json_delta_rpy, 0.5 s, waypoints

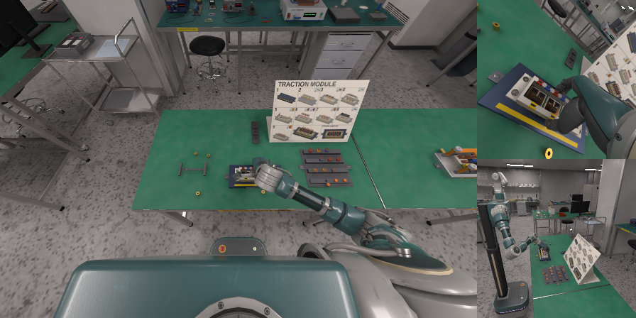R 418 -81 30, 0 -1 -100, 100 1 0, 55, tips 15 9 124, 23 79 125, 6 79 123, -10 43 56, -22 42 51. Base. Head 0 60. Camera 113 -3 691, 50 0 -87, 0 -100 0

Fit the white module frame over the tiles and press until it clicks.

{"arm": {"position": {"x": -2.5, "y": -2.0, "z": -7.6}, "rotation": {"roll": -0.4, "pitch": 0.8, "yaw": -0.1}, "grip": 0.42, "thumb": {"thumb_x": 3.9, "thumb_y": 47.3, "thumb_z": -13.0}, "index": {"index_x": -0.6, "index_y": -21.8, "index_z": -3.6}, "middle": {"middle_x": 0.0, "middle_y": -19.6, "middle_z": -3.6}, "ring": {"ring_x": -0.2, "ring_y": -0.6, "ring_z": 0.7}, "little": {"little_x": 0.4, "little_y": 0.0, "little_z": -0.1}}, "base": {"forward": 0.2, "left": 0.2, "turn_left": 0.0}}
